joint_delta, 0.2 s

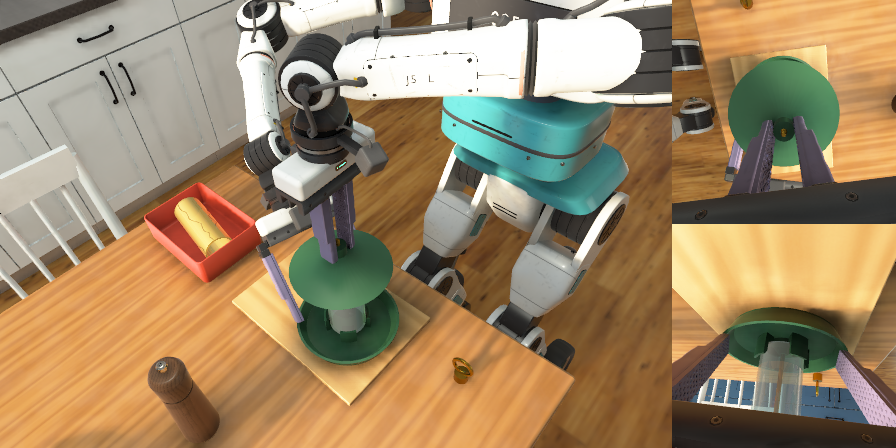R joints 79 41 -101 94 -69 33 -43, 506 -25 798, 15 70 -70, -98 20 -1, 128. L joints 113 6 -110 69 118 -83 152, 513 12 955, 0 0 -100, 100 8 0, 24. Torso joints 298. Base. Camera 787 379 1450, -43 -57 -70, -74 67 -9

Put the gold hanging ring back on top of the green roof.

R499495493496494498508500 L498500498502498503501532 B500500500
